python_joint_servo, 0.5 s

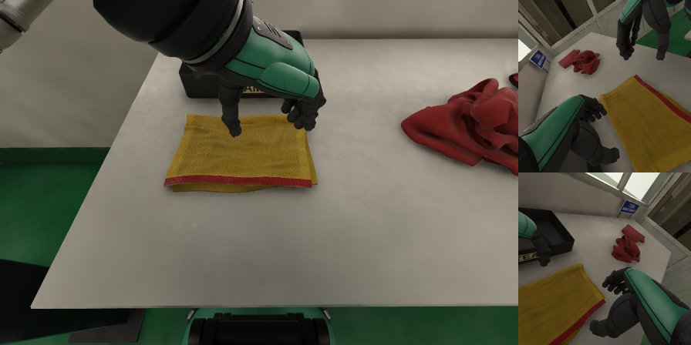R joints 147 12 -100 113 -74 107 -22, 407 -6 963, 12 5 -99, 44 -90 1, 65, tips 15 7 124, 21 86 125, 4 87 125, -12 87 122, -27 89 109. L joints 101 30 -66 70 113 -92 -49, 570 78 925, -15 2 -99, 9 100 0, 65, tips 15 -7 124, 21 -86 125, 4 -87 125, -13 -87 122, -27 -89 109. Torso joints 131. Base. Head 0 41. Camera 201 0 1150, 54 0 -84, 0 -100 0
right.servo_j([2.567, 0.204, -1.753, 1.972, -1.284, 1.868, -0.381])
right.gripper.move(0.065)
right.move_thumb(0.015, 0.007, 0.124)
right.move_index(0.021, 0.086, 0.125)
right.move_middle(0.004, 0.087, 0.125)
right.move_ring(-0.012, 0.087, 0.122)
right.move_little(-0.027, 0.089, 0.109)
left.servo_j([1.758, 0.525, -1.154, 1.225, 1.969, -1.609, -0.852])
left.gripper.move(0.065)
left.move_thumb(0.015, -0.007, 0.124)
left.move_index(0.021, -0.086, 0.125)
left.move_middle(0.004, -0.087, 0.125)
left.move_ring(-0.013, -0.087, 0.122)
left.move_little(-0.027, -0.089, 0.109)
torso.move(0.131)
base.move(0.000, 0.000, 0.000)
head.move(-0.001, 0.717)

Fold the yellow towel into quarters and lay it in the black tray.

right.servo_j([2.476, -0.001, -1.825, 1.812, -1.232, 1.859, -0.160])
right.move_index(0.021, 0.087, 0.125)
right.move_ring(-0.012, 0.087, 0.121)
left.servo_j([1.717, 0.477, -1.179, 1.260, 1.958, -1.540, -0.847])
left.move_index(0.021, -0.087, 0.125)
